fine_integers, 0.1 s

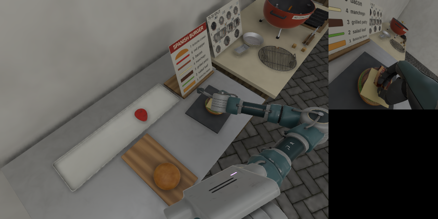R 369 -529 64, 10 -12 -99, 23 -96 14, 7, tips 15 37 123, 23 58 124, 6 60 124, -10 40 65, -21 39 59. Base. Camera 127 94 878, 40 -40 -83, -66 -75 4
36852,-52925,6441,29887,3516,1315,675,1536,3699,12261,2294,5792,12440,610,5956,12408,-993,4014,6543,-2130,3900,5870,0,0,0

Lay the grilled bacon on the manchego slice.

37364,-53910,6279,29876,3529,1309,1058,1534,3280,12495,2321,6072,12579,610,6135,12535,-992,4014,6622,-2113,3895,5990,2,-3,-1
